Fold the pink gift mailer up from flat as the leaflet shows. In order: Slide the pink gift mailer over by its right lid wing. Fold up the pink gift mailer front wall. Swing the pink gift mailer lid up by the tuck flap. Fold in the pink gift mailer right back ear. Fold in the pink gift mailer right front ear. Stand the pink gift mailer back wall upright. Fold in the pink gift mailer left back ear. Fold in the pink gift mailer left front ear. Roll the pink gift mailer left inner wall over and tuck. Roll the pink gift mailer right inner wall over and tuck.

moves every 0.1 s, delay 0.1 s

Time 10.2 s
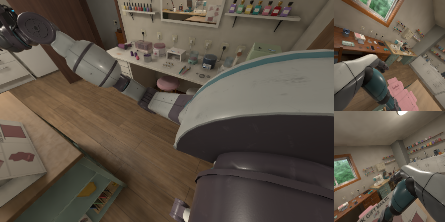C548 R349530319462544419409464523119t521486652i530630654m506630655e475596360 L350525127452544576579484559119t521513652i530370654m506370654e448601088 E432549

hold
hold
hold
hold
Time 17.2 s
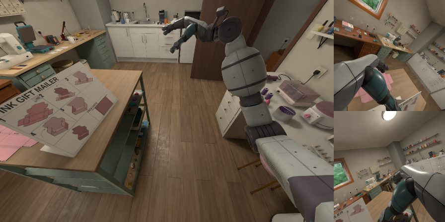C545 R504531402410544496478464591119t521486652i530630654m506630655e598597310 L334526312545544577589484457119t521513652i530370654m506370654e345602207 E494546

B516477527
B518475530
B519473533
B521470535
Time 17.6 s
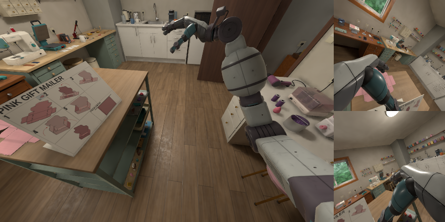C545 R504531402410544496478464591119t521486652i530630654m506630655e598597310 L334526312545544578589484457119t521513652i530370654m506370654e345602207 E494546

B522468537
B524467539
B525466541
B526464543
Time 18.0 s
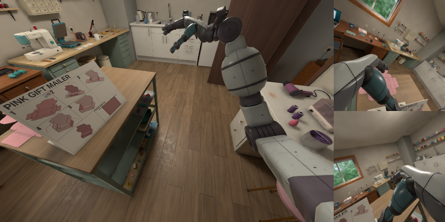C545 R504531402410544496478464591119t521486652i530630654m506630655e598597310 L334526312546544578589484457119t521513652i530370654m506370654e345602207 E494546

B527463545
B528462546
B529461547
B529460548
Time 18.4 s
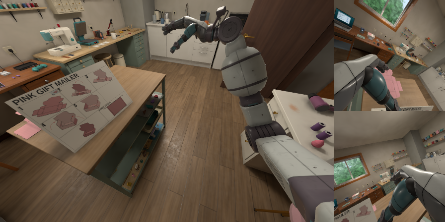C545 R504531402410544496478464591119t521486652i530630654m506630655e599597310 L334526312545544578589484457119t521513652i530370654m506370654e345602207 E494546

B530459549
B530459549
B530458549
B530458550
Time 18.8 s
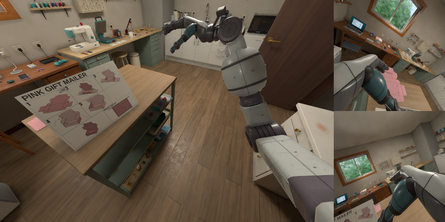C545 R504531402410544496478464591119t521486652i530630654m506630655e598597310 L334526312546544578589484457119t521513652i530370654m506370654e345602207 E494546

B531458550
B531459550
B530459549
B529460549
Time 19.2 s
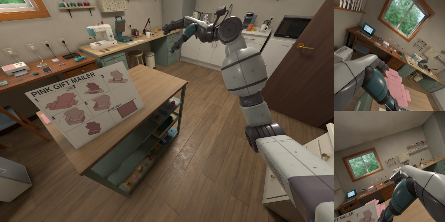C545 R504531402410544496478464591119t521486652i530630654m506630655e598597310 L334526312545544578589484457119t521513652i530370654m506370654e345602207 E494546

B529460548
B528461547
B528462545
B527464544
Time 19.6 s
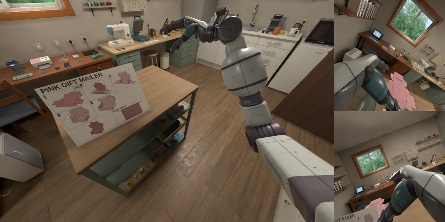C545 R504531402410544496478464591119t521486652i530630654m506630655e598597310 L334526312545544578589484457119t521513652i530370654m506370654e345602207 E494546

B526465542
B524466540
B523467538
B522469537
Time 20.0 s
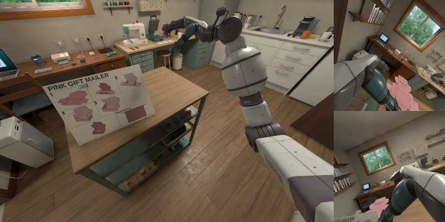C545 R504531402410544496478464591119t521486652i530630654m506630655e599597310 L334526312545544578589484457119t521513652i530370654m506370654e345602207 E494546

B520471534
B519474532
B517476529
B516478527
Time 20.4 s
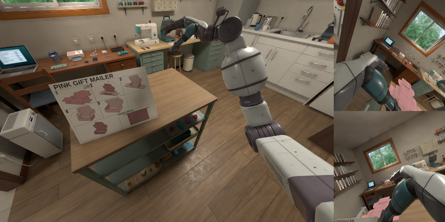C545 R504531402410544496478464591119t521486652i530630654m506630655e598597310 L334526312545544578589484457119t521513652i530370654m506370654e345602207 E494546

B514480523
B512482520
B510485517
B508487515
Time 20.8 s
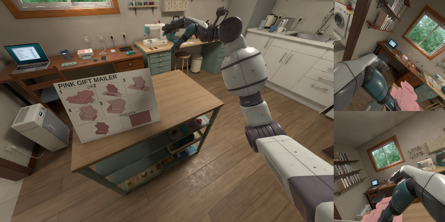C545 R504531402410544496478464591119t521486652i530630654m506630655e598597310 L334526312545544578589484457119t521513652i530370654m506370654e345602207 E494546

B507490512
B505493509
B503496505
hold
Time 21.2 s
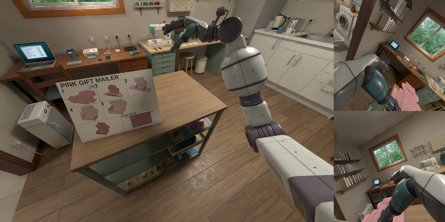C545 R504531402410544496478464591119t521486652i530630654m506630655e598597310 L334526312545544578589484457119t521513652i530370654m506370654e345602207 E494546

B501498501
B501497501
B501494502
B501492502
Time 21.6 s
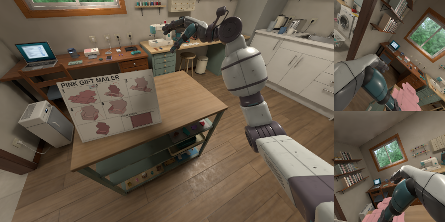C545 R504531402410544496478464591119t521486652i530630654m506630655e599597310 L334526312545544578589484457119t521513652i530370654m506370654e345602207 E494546

B502489503
B503487504
B503485505
B503483505
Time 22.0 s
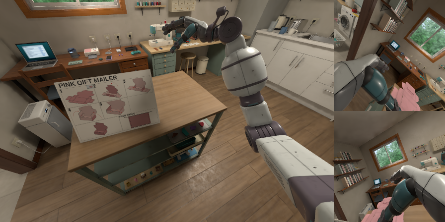C545 R504531402410544496478464591119t521486652i530630654m506630655e599597310 L334526312546544578589484457119t521513652i530370654m506370654e345602207 E494546

B504481506
B505479507
B505477507
B505475507
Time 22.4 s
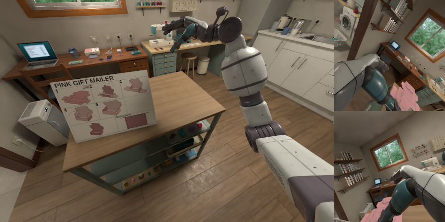C545 R504531402410544496478464591119t521486652i530630654m506630655e599597310 L334526312546544578589484457119t521513652i530370654m506370654e345602207 E494546

B505473508
B506471509
B506469510
B507467510
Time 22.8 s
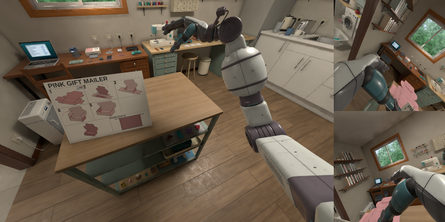C545 R504531402410544496478464591119t521486652i530630654m506630655e599597310 L334526312546544578589484457119t521513652i530370654m506370654e345602207 E494546

B507466511
B508465511
B508464511
B508462511
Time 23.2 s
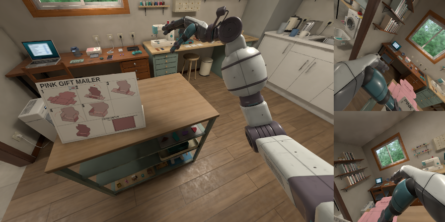C545 R504531402410544496478464591119t521486652i530630654m506630655e599597310 L334526312545544578589484457119t521513652i530370654m506370654e345602207 E494546

B508461512
B508460513
B508460513
B509459513
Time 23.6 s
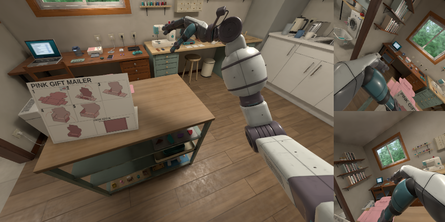C545 R504531402410544496478464591119t521486652i530630654m506630655e599597310 L334526312546544578589484457119t521513652i530370654m506370654e345602207 E494546

B509458513
B509457513
B509457513
B509457513
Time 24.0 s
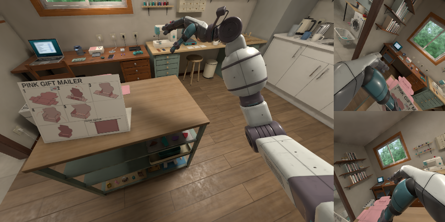C545 R504531402410544496478464591119t521486652i530630654m506630655e599597310 L334526312546544578589484457119t521513652i530370654m506370654e345602207 E494546

B509457513
B509456513
B509456514
B509457514
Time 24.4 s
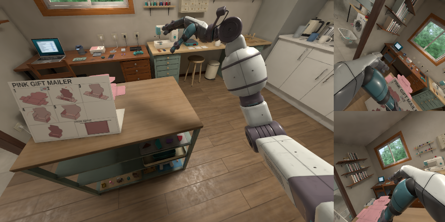C545 R504531402410544496478464591119t521486652i530630654m506630655e599597310 L334526312545544578589484457119t521513652i530370654m506370654e345602207 E494546

B509458513
B509458512
B509459513
B508459513
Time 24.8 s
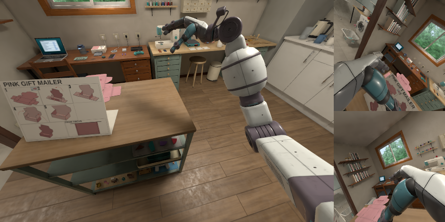C545 R504531402410544496478464591119t521486652i530630654m506630655e599597310 L334526312545544578589484457119t521513652i530370654m506370654e345602207 E494546

B508460513
B508461512
B508463511
B508464511
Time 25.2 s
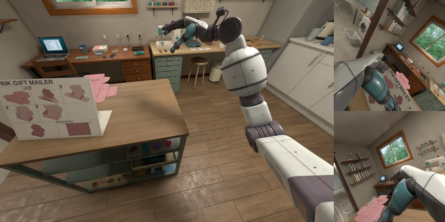C545 R504531402410544496478464591119t521486652i530630654m506630655e598597310 L334526312545544578589484457119t521513652i530370654m506370654e345602207 E494546

B507465511
B507466511
B507467510
B507469509
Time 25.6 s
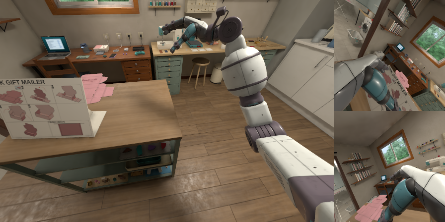C545 R504531402410544496478464591119t521486652i530630654m506630655e599597310 L334526312545544578589484457119t521513652i530370654m506370654e345602207 E494546

B506471509
B505473508
B505475508
B505477507
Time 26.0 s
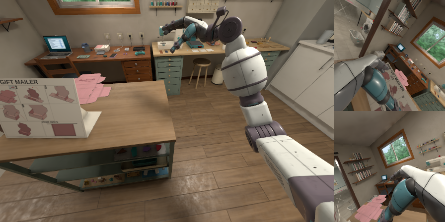C545 R504531402410544496478464591119t521486652i530630654m506630655e598597310 L334526312545544578589484457119t521513652i530370654m506370654e345602207 E494546

B504479507
B504481506
B503483505
B503485504
